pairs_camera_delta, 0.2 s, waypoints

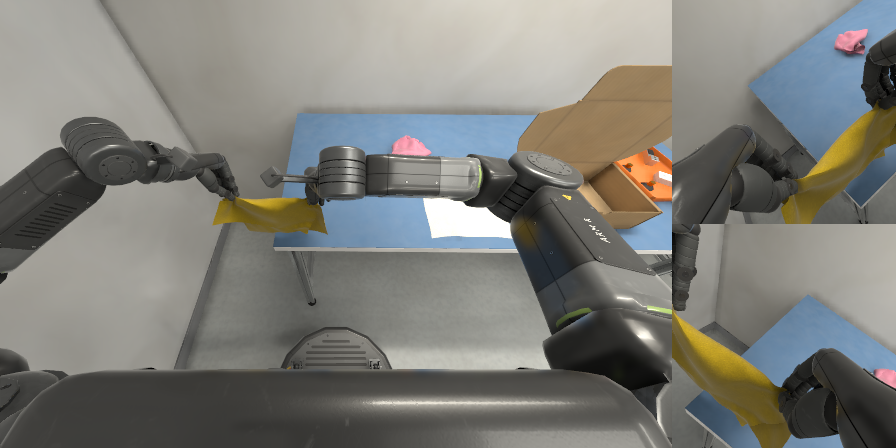R -60 -47 540, -19 57 80, -16 -82 54, 0, tips 16 56 116, 16 64 126, 3 55 124, -12 53 122, -28 55 109. L -244 -69 518, 19 58 79, -25 81 -54, 0, tips 17 -42 125, 22 -53 126, 4 -45 124, -13 -47 122, -27 -49 109. Base. Head 0 54. Camera 1373, 0 -55 -83

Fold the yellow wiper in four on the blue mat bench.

R: position x=+0 y=+0 z=+0 rotation rx=+0.0 ry=+0.0 rz=+0.0 thumb thumb_x=+4 thumb_y=+17 thumb_z=-11 index index_x=+4 index_y=-25 index_z=-10 middle middle_x=+1 middle_y=-9 middle_z=-5 ring ring_x=+0 ring_y=+1 ring_z=+0 little little_x=+0 little_y=+0 little_z=+0 | L: position x=+0 y=+0 z=+0 grip=+1 thumb thumb_x=+4 thumb_y=-41 thumb_z=-25 index index_x=-3 index_y=+26 index_z=-13 middle middle_x=+2 middle_y=+10 middle_z=-6 ring ring_x=+0 ring_y=+0 ring_z=+0 little little_x=+0 little_y=+0 little_z=+0 | base forward=+0 left=+0 turn_left=+0.0 | head pan=+0.0 tilt=-0.1
